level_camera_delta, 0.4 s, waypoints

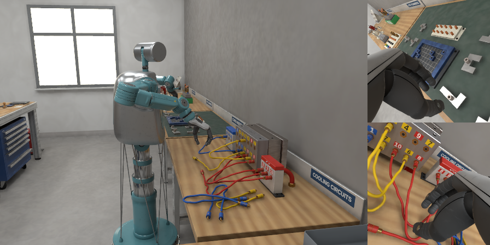R 92 429 1388, 3 100 7, 98 -1 -18, 28, tips 15 25 124, 21 68 126, 4 68 125. L -76 384 2308, 0 100 0, -21 0 -98, 28, tips 15 -25 124, 21 -68 125, 4 -69 125. Base. Camera 622, 0 23 97, 100 1 0

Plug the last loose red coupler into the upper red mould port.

R505501523501472500499t500500500i500500500m500500500 L500500500t500501500i500500500m500499500 B500500500
